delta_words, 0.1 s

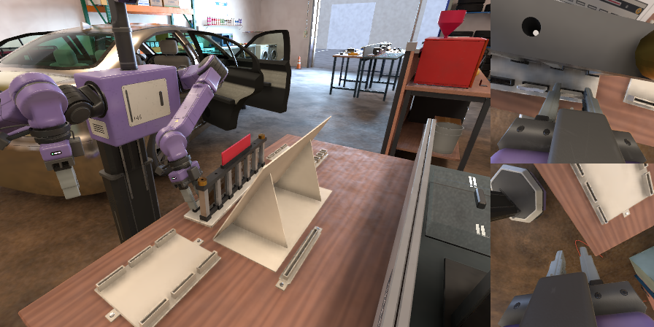R -402 326 523, 0 100 0, 53 0 -85, 29. L -157 497 718, 33 93 -17, -47 0 -88, 41. Base. Camera 537, 0 45 89, 100 1 0

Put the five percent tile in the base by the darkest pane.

R right 0 L left 1 down 1 tipaway 0 open 14 B500500500
